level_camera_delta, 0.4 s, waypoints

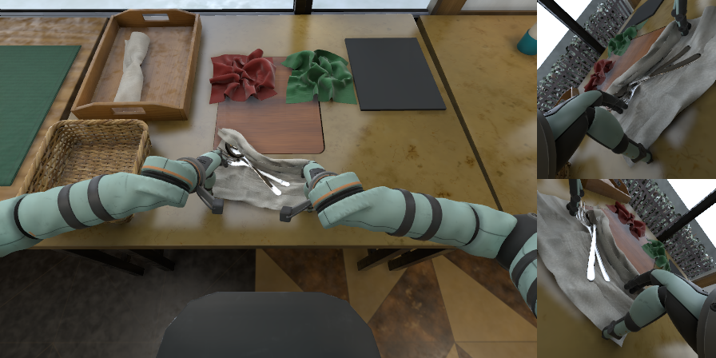R 87 531 250, 0 100 1, -4 -1 100, 70, tips 12 -2 105, 18 80 106, 3 82 106. L -118 532 277, 1 100 3, -27 3 -96, 77, tips 13 5 104, 18 -84 105, 3 -84 105. Base. Head 0 52. Camera 543, 0 89 46, 100 0 0

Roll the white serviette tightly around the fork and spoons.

R500502495500500500499t500501500i500501500m500500500 L498503495500501500497t500498500i500499500m500500500 B500500500
